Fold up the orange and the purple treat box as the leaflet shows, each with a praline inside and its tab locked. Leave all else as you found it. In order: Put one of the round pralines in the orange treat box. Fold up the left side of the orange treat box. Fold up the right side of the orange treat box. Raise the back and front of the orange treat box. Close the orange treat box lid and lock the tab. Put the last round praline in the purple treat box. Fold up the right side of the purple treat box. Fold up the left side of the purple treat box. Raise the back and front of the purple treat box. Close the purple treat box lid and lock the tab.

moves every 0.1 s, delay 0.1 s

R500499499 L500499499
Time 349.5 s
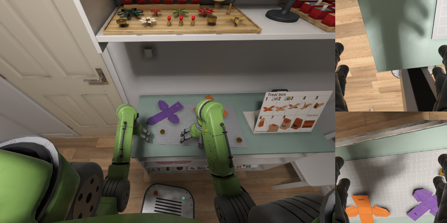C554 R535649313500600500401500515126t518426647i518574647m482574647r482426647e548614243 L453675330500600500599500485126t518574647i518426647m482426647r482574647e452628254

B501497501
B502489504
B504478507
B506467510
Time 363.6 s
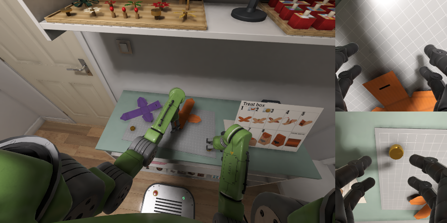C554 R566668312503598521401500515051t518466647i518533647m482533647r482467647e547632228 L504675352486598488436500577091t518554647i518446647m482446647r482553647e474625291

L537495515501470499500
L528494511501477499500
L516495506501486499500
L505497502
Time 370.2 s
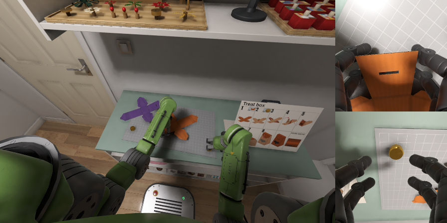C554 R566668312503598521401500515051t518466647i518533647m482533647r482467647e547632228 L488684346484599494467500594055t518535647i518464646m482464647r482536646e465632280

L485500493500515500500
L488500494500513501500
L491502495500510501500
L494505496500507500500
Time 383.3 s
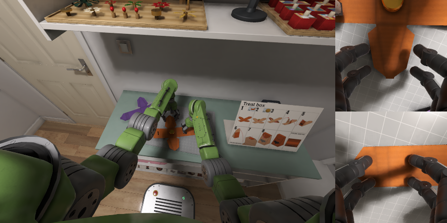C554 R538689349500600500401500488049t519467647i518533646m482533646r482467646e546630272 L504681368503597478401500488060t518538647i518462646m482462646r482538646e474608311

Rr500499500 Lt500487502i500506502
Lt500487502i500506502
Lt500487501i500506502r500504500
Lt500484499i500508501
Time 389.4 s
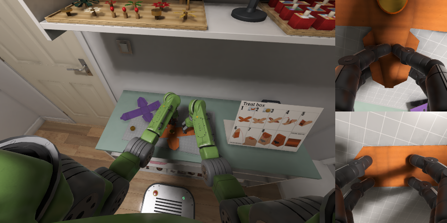C554 R538689349500600500401500488050t519467647i518534647m482533647r482466647e546630273 L504686365498599514401500489000t518508647i518492647m482470646r482531647e471624290

Ri500499500 L500499498519500502500
L500499499512500501500
Rr500500501
hold
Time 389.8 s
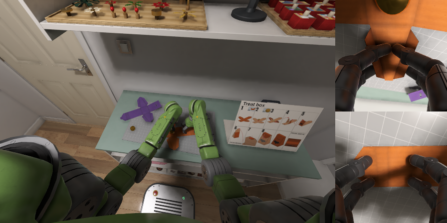C554 R538689350500600500401500488050t519467647i518533647m482533647r482466647e546630273 L504685366497594533401500489000t518508647i518492647m482471646r482530647e467630278

hold
hold
Lt501496500i500504500m500499500r500499500
Ri500498500r500501500 L500500499t501496498i500506497m500505499r500493498
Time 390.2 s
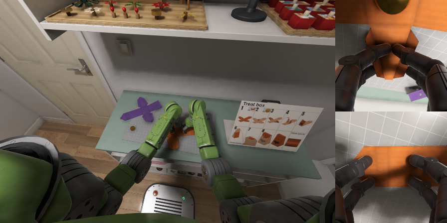C554 R538689350500600501401500488051t519467647i518534647m482533647r482466647e546630273 L504686366497594533401500489000t518508647i518493647m482471646r482531647e467630278

L500499500499500500500t501491496i500512494m500512497r500487497
L500499501496500500500t500489494i500517491m500518495r500481495
L500498501492500499500i500516492r500484496
L500498501488500499500t500488495i500516492m500515496r500489497
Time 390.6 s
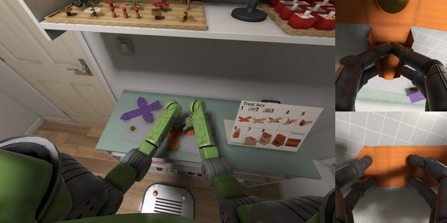C554 R538689349500600501401500488050t519467647i518534647m482533647r482466647e546630273 L504685366497596529401500489000t519506646i518495646m482476645r482520644e468629279

L499498502487499499500i500516492r500493498
L499498503487499498500r500493498
L499499502488500498500t500487494i500517492m500511497
Ri500497500 L499499502490500499500r500494498
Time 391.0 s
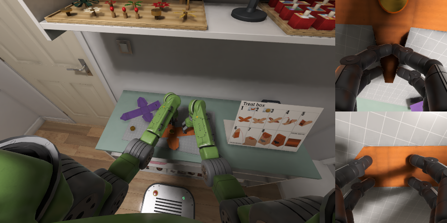C554 R538689349500600501401500488050t519467647i518534647m482533647r482467647e546630272 L504685366499599511401500488000t519506646i518495646m482481644r482515644e470624289

L499500501492500499500t500487494i500518492m500509497
L499501502493500499500r500495498
Rr500502500 L500502502493500499500i500519491r500495498
L500501501493500499500t500490497i500514495m500499501r500501501
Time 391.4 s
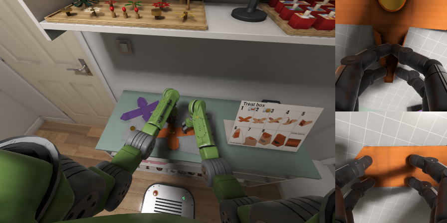C554 R538689349500600501401500488050t519467647i518533647m482533647r482466647e546630272 L504686366500600498401500489000t519505647i518495647m482487643r482513643e472619296

Rm500501500 Lt500492497i500511496m500496502r500504502
Lt500491497m500497502r500503502
Lt500490496i500513494r500501500
Ri500497500 L500500499t500489496i500514494m500502500r500497499
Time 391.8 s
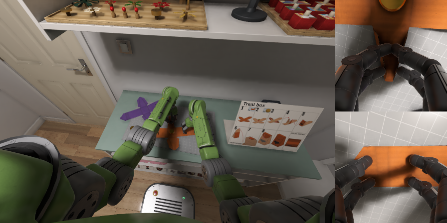C554 R538689349500600500401500488050t519467647i518533647m482533647r482467647e546630272 L504686366501600494401500489000t519505648i518494648m482484645r482517645e473617300

Lt500488495i500516493m500504499r500496499
L500500499499500500500t500487494i500518492m500505498r500494498
L500500500497500500500t500486494i500520491m500506498r500493498
L500500501495500500500t500485493i500521490m500507497r500493497
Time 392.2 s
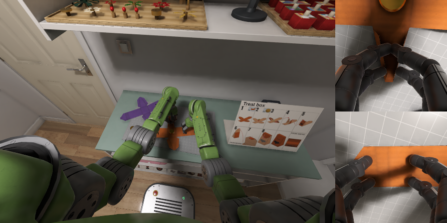C554 R538689349500600500401500488050t519467647i518533647m482533647r482467647e546630272 L504686366501600492401500489000t519505648i518494648m482486644r482514644e473617300

L500499501495500499500t500492496i500512495m500497501r500504501
Rr500503500 L500499500497500499500t500493497i500510496m500496502r500505502
Lt500490496i500514494m500499501r500502501
Ri500496500 Lt500489495m500502499r500498499
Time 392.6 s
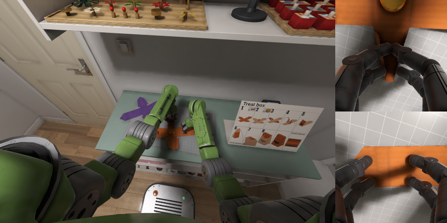C554 R538689349500600500401500488050t519467647i518533646m482533647r482467647e546630272 L504686367502599487401500489000t519505648i518494648m482484645r482517645e473614304

Lt500488495i500516493m500504499r500495499
Lt500487494i500518492m500505498r500494498
Lt500486494i500519491m500506498r500494498
Lt500486493i500520490m500506498r500495498
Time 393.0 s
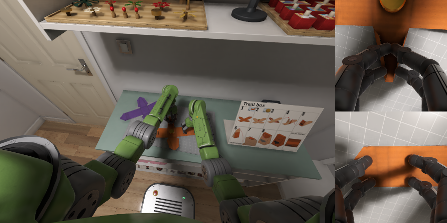C554 R538689349500600500401500488049t519467647i518532646m482533647r482468646e546630272 L504686367502599487401500489000t519504648i518494649m482487644r482513644e474614304

Ri500498500m500499500 Lt500504499i500497499m500507501r500493501
Rr500501500 Lm500507501
Li500498499m500507501r500493501
Ri500499501 Li500500499m500507501r500493501
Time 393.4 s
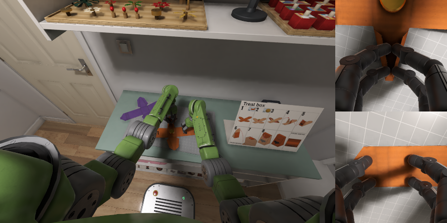C554 R538689349500600500401500488048t519467647i518531646m482533647r482468646e546630272 L504686367502599487401500489000t519508647i518492648m482492645r482509645e474614304

Ri500500501r500500501 Lt500501499i500500499m500507500
Lt499501499m500503501r500496501
Lm500499500r500499500
Ri500501500 Lr500500499
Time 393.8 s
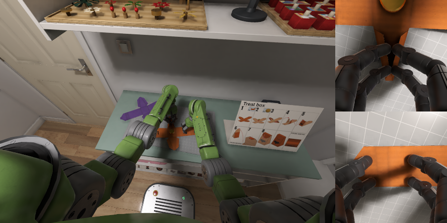C554 R538689349500600500401500488048t519467647i518531647m482533647r482468647e546630272 L504686367502599487401500489000t518508646i518492647m482494648r482507648e474614304

Rr500499500 Lt500500501m500499499r500501499
Lm500499499
Ri500501500 Lm500499499r500501499
Rm500501500r500498500 Lm500499499
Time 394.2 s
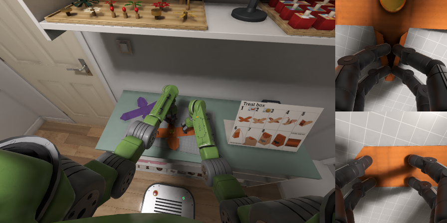C554 R538689349500600500401500488049t519467647i518532646m482533646r482468647e546630272 L504686367502599487401500489001t518509647i518492647m482492647r482508647e474614304

Ri500502500 Lt501499500m500499499r500501499
Lt501499499
Ri500502501 Lt502498499m500501500
Rr500497501 Lm500502501r500499501
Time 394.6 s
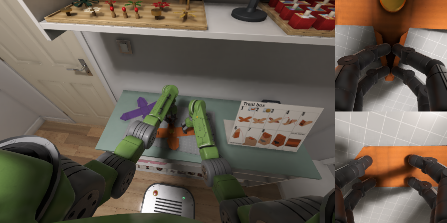C554 R538689349500600500401500488049t519467647i518532646m482533646r482468646e546630272 L504686367502599487401500489000t519508647i518492647m482491646r482509646e474614304

Ri500503501 L500499499499500500500t500499500m500501501r500500501
L499499499497500500500t499501501m500499500r500499500
L499499500495500500500t499502500i500499500m500498499r500501499
Rr500497501 L500498501493500499500t499503500i500498500m500497499r500502499
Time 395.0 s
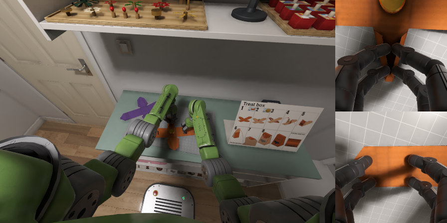C554 R538689349500600500401500488049t519467647i518532646m482533646r482468646e546630272 L504686367502599484401500489000t519508647i518492647m482491647r482509646e474613305

Ri500504501 L500495501495500499500t500503500i500497500m500497500r500503500
Rr500496501 L500492500501500500500t500504500i500496500m500497500r500503500
L499490501508500501500t500509500i500491500m500491500r500509500
L499489505513500502500t500513500i500487500m500486500r500515500
